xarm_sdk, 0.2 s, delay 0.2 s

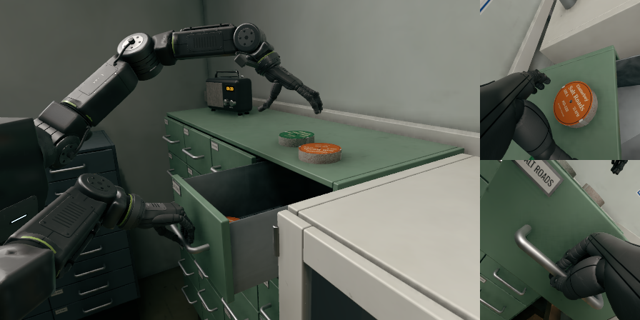R 402 173 62, 23 24 -94, 66 67 33, 0, tips 13 39 103, 18 45 104, 3 39 105, -11 46 102, -23 53 91. L 584 429 276, -1 0 -100, -99 14 1, 81, tips 13 31 89, 18 -110 90, 3 -111 91, -11 -111 87, -26 -104 72. Camera 710 -360 414, -29 91 -30, 96 29 -5
right.set_servo_cartesian([401.8, 172.6, 62.1, 160.6, 0.0, 135.2])
right.set_gripper_position(0)
right.move_thumb(12.8, 39.1, 102.5)
right.move_index(17.6, 44.5, 104.1)
right.move_middle(3.1, 39.5, 104.7)
right.move_ring(-10.6, 45.9, 101.6)
right.move_little(-23.0, 52.9, 91.5)
left.set_servo_cartesian([583.8, 429.0, 275.7, 179.5, 0.1, -97.8])
left.set_gripper_position(850)
left.move_thumb(13.1, 30.9, 88.7)
left.move_index(17.8, -109.7, 89.9)
left.move_middle(3.2, -110.7, 90.6)
left.move_ring(-10.7, -111.3, 87.4)
left.move_little(-25.6, -103.6, 71.9)

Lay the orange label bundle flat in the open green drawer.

right.set_servo_cartesian([383.8, 154.3, 65.2, 161.7, 0.0, 135.0])
right.move_thumb(19.7, 74.1, 76.6)
right.move_index(15.6, 22.6, 92.1)
right.move_middle(5.0, 27.0, 97.0)
right.move_ring(-9.6, 41.3, 99.6)
right.move_little(-22.5, 48.5, 91.0)
left.set_servo_cartesian([660.7, 419.3, 235.4, 180.0, 0.0, -100.2])
left.move_thumb(13.1, 31.0, 88.6)
left.move_index(17.7, -109.7, 89.9)
left.move_middle(3.3, -110.3, 90.2)
left.move_ring(-10.6, -111.3, 87.2)
left.move_little(-26.4, -105.3, 69.3)
